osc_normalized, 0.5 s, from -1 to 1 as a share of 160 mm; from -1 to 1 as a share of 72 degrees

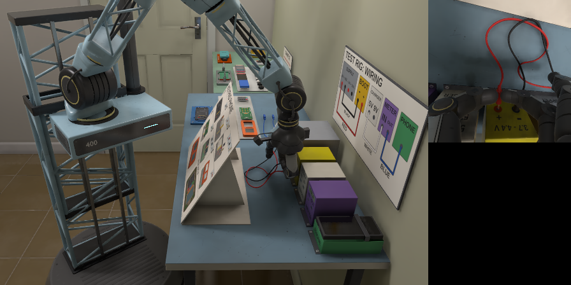R 546 419 49, -5 15 -99, -87 49 12, 3, tips 0 -15 158, 30 95 176, 0 11 160, -30 95 176. Base. Camera 1170 -339 683, -70 53 -49, 60 80 1

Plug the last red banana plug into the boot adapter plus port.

[0.026, 0.033, -0.003, 0.000, 0.000, 0.000, 1.00, 0.000, 0.000, 0.000, 0.000, 0.000, 0.000, 0.000, 0.000, 0.000, 0.000, 0.000, 0.000, 0.000, 0.000, 0.000]
